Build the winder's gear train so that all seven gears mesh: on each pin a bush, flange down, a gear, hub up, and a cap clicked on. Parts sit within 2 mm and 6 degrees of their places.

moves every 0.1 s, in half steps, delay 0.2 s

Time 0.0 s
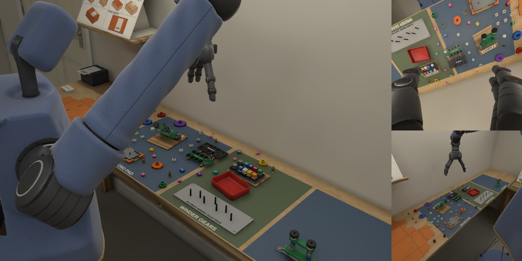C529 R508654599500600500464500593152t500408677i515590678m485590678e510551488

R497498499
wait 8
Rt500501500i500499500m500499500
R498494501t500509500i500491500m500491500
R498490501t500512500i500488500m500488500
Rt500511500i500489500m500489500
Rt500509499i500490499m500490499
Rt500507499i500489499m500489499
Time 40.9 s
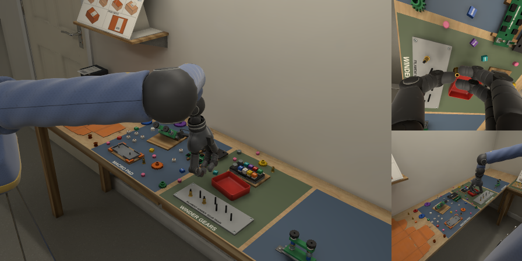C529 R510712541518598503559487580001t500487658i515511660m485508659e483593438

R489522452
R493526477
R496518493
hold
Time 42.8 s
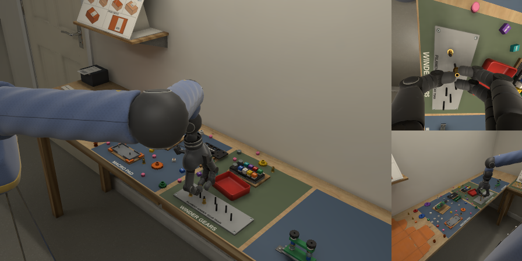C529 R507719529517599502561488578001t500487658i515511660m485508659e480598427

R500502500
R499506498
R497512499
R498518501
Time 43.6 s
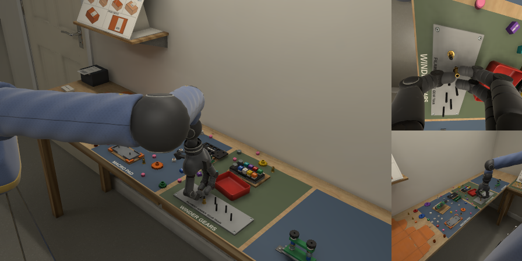C529 R507724529517599502561488578001t500487658i515511660m485508659e481600428

R498506501
R498502501
hold
hold
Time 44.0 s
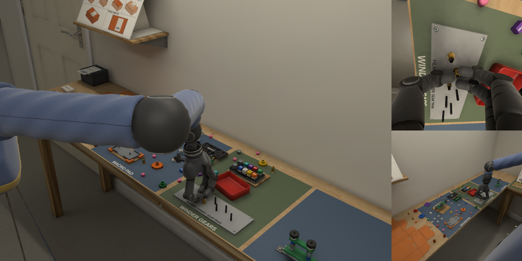C529 R508727529517599502561488578001t500487658i515511660m485508659e482601429

Rt500501500
Ri500499500
Rt500499500i500501500m500501500
Rt500498500i500502500m500503500
Rt500496500i500504500m500504500
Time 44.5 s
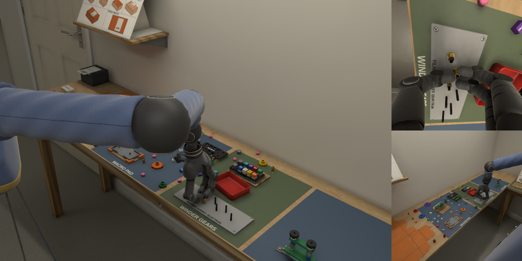C529 R508727529517599502561488578001t500486658i515512660m485508659e482601429

Rt500495500i500505500m500505500
Rt500497500m500505500
Rm500505501
hold
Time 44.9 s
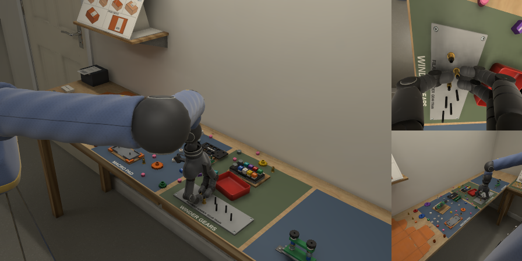C529 R508727529517599502561488578011t500482658i515516660m485513659e482601429

hold
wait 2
R496494502
R496478502
R500460504t500498500i500502499m500503500
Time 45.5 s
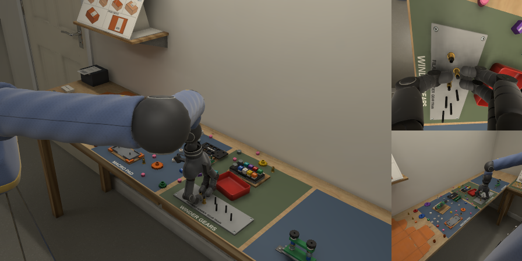C529 R508727529517599502561488578013t500481658i515517660m485516660e482601429

R511446513500498500500
R526442525500494500500i500502500e501472515
R552448546499490503500e511472544
R576456563497484504500e519478564
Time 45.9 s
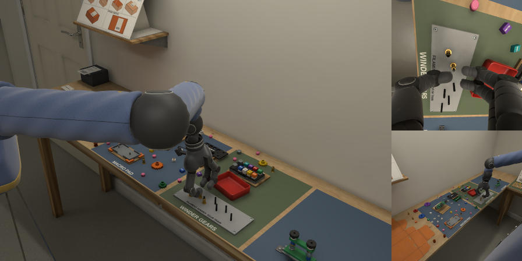C529 R510717532517599502559488580017t500480658i515519660m485519660e481596429

R591466566497480504500e521486568
R597470561499476503500e519492569
R602478556499474503500e519498573
R605484553499472503500e519500582
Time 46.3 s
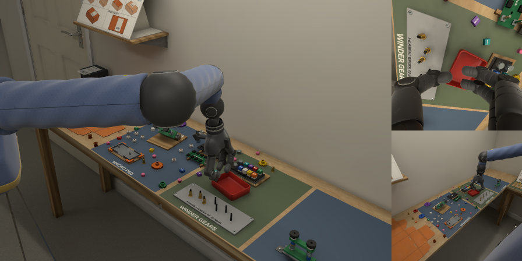C529 R529710545513599503548491587017t500480658i515519660m485519660e485592444

R606494555499472503500e519506591
R606502555499472503500e517510601
R604512556499474503500e515520611
R602520556500474500500e513530621
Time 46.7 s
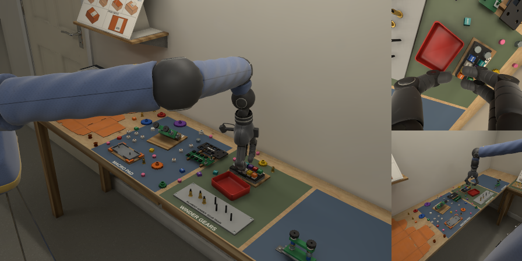C529 R551709556508600504529493595017t500480658i515519660m485519660e489592463

R593526561499478498500e508540623
R584528561501482497500e504546628
R562534552501486497500
R544536538500490496500
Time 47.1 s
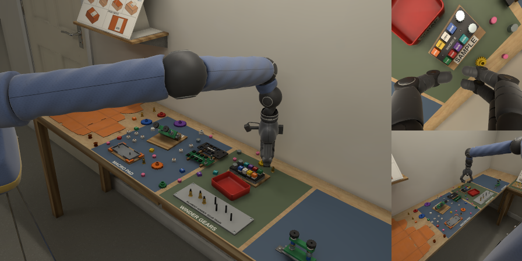C529 R572714569505600506514494599017t500480658i515519660m485519660e491598489

R521536521
R505534506
R497522499
R496506500499500498500
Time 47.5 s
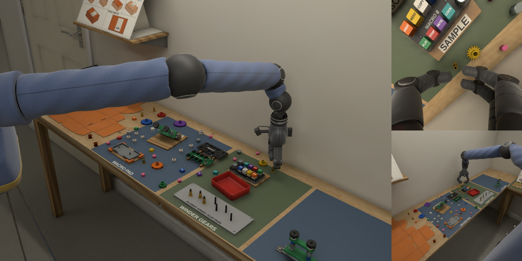C529 R578722574506600506509494599017t500480658i515519660m485519660e490605501

R496498500
hold
R497498499
hold
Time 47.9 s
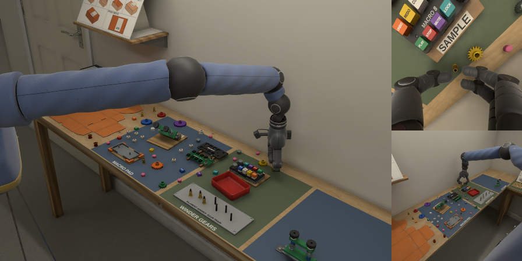C529 R578723574507600506509494599017t500480658i515519660m485519660e490606501

R496498497
hold
hold
hold
hold
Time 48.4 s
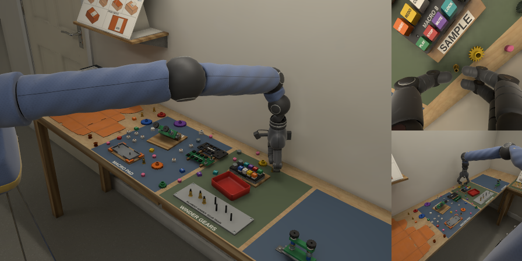C529 R578723574507600506509494599017t500480658i515519660m485519660e490606500

hold
hold
R497496499
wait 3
R496506502t500502500i500499500m500499500
R496516502t500503499i500498499
R496522500t500505500i500495500m500495500
R497518499i500495500
R497508499t500503500i500496500m500495500
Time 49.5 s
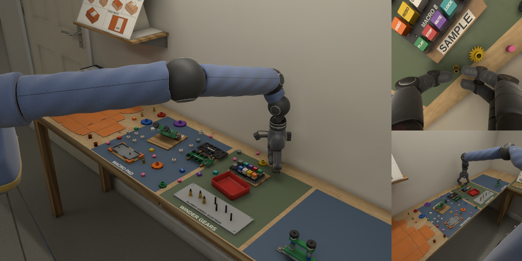C529 R578726574506600505509494599014t500482658i515518660m485518660e490608501

Rt500503500i500495500m500495500
Rt500503500i500495500m500495500
Rt500503500i500495500m500495500
Rt500499500i500501500m500495500
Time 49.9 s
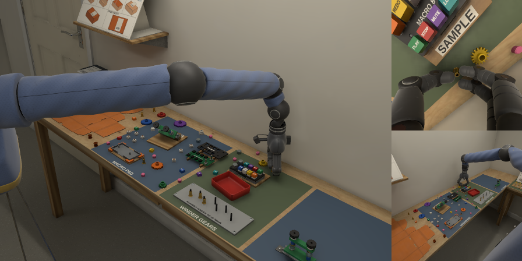C529 R578728574507600505509494599004t500486658i515513660m485512660e491609501

R498498501t500500499i500499499m500500499
Rt500501498i500498498m500501499
R498496501t500502499
R497486499t500502499i500497499m500499500
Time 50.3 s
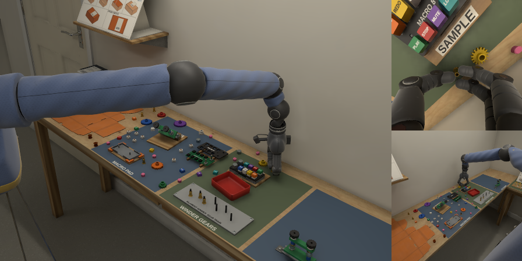C529 R578728574507600506509494599002t500486658i515512660m485509659e491609501

R496476500m500499500
R496480500
hold
hold
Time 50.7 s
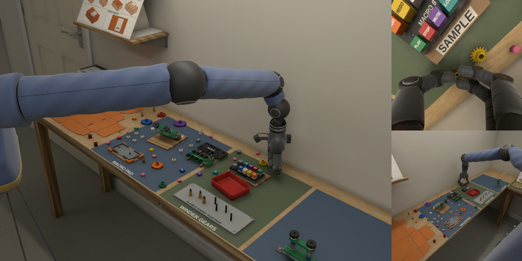C529 R578725574507600506509494599001t500486658i515511660m485509659e491608500

hold
hold
hold
R497474499
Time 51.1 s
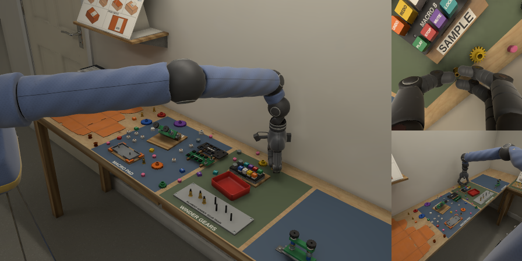C529 R578726574507600505509494599001t500486658i515511660m485509659e490608500

R495454498
R480442483500506500500e499462471
R462444461500510500500
R448446432500516500500
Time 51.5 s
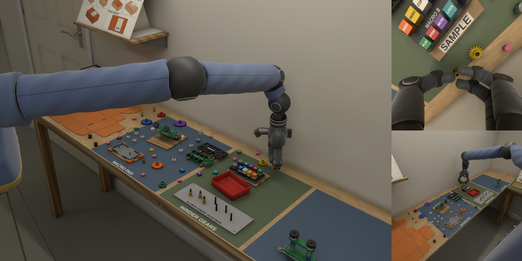C529 R577719572507600505510494599001t500486658i515511660m485509659e490602496

R434458412498520501500
R428470402499520503500
R426480401499520503500e488488374
R425490399499520503500e483494377
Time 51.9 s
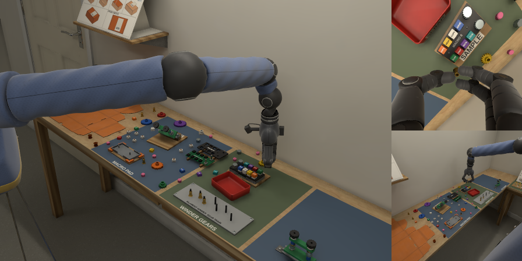C529 R564710555508600504523494597001t500486658i515511660m485509659e490594470

R423496400499520503500e479500381
R423506400499520503500e475504387
R422510402499518503500e471512389
R421516405499516503500e470518394
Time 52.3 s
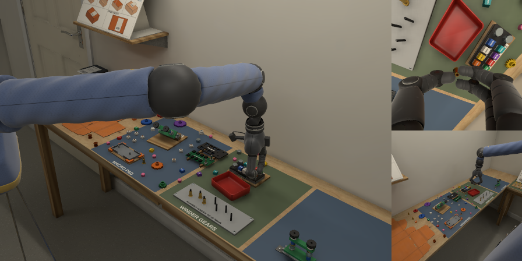C529 R549709534509600503537494593001t500486658i515511660m485509659e485592444

R425518412499514503500e468518404
R434518426501512502500e470516421
R444520441501508502500
R461522462498504501500
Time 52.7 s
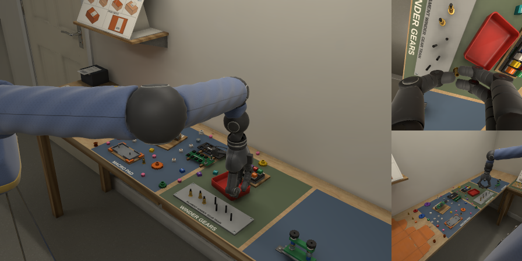C529 R534714516509600503546493588001t500486658i515511660m485509659e478595422

R479524479498502501500
R490514494
hold
hold
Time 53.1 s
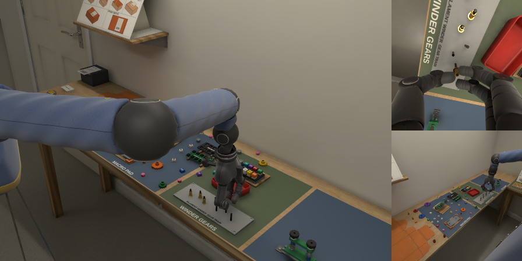C529 R529718510509600502548494587001t500486658i515511660m485509659e475598416

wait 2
R499498503
hold
R497496504
hold
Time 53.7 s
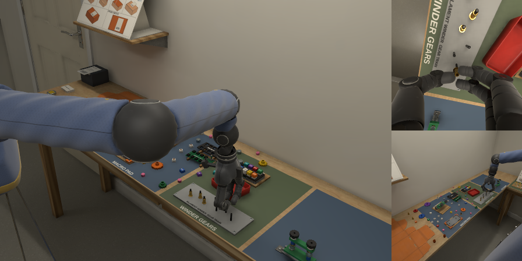C529 R529718510508600502548494587001t500486658i515511660m485509659e475598416

hold
hold
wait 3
R498500501
R497502499
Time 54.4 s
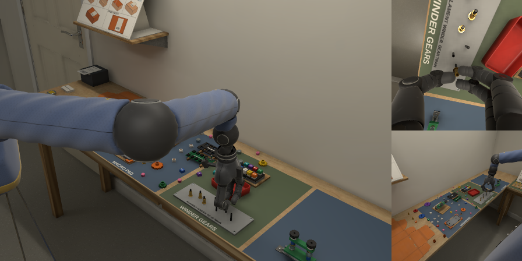C529 R529718510508600502548494587001t500486658i515511660m485509659e475598417

R497502499
R496504502
R498502501
R500502500
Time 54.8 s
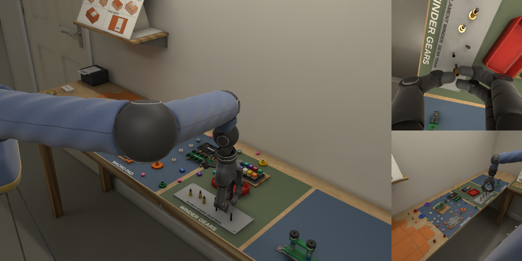C529 R529719510508600502548494587001t500486658i515511660m485509659e476598417

R498504501
R496510500
R496514500
R498516501
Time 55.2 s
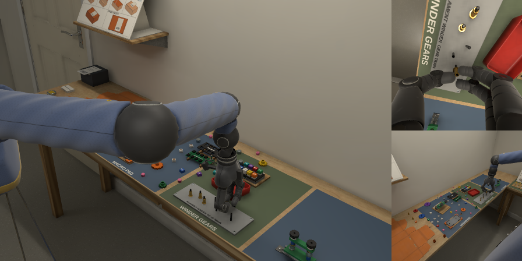C529 R529721510508600502548494587001t500486658i515511660m485509659e476599417

R498518501
R498516501
R498512501
R498508501
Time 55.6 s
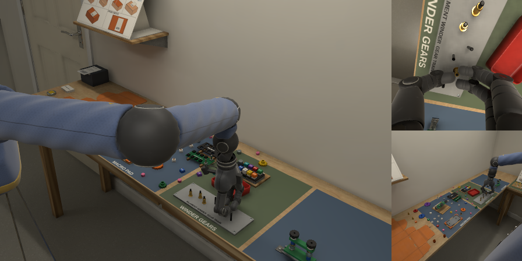C529 R529726510508600502548494587001t500486658i515511660m485509659e476601417

hold
hold
hold
Rt500501500i500498499
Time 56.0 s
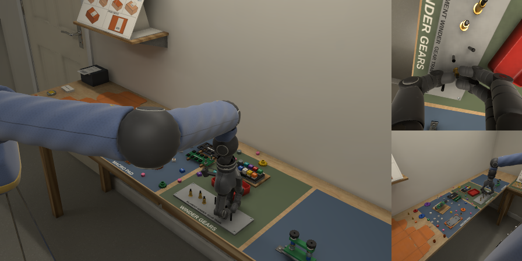C529 R529727510508600502548494587001t500486658i515511660m485509659e477602418

Rt500500501i500499500
Rt500498500i500502500m500502500
Rt500497500i500503500m500503500
Rt500495500i500505500m500505500
Rt500497500
Ri500503500m500505501
hold
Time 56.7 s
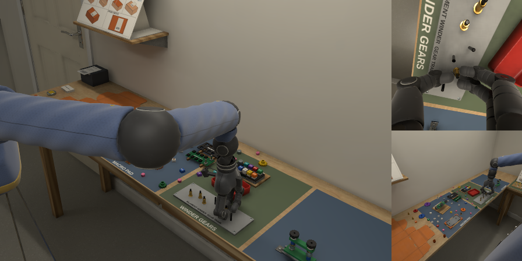C529 R529727510508600502548494587010t500482658i515516660m485513659e477602418

Rm500503501
hold
R498486501e499494498
R498466501e497484499
R488446508500502500500t500498501i500502500m500503500e496480496
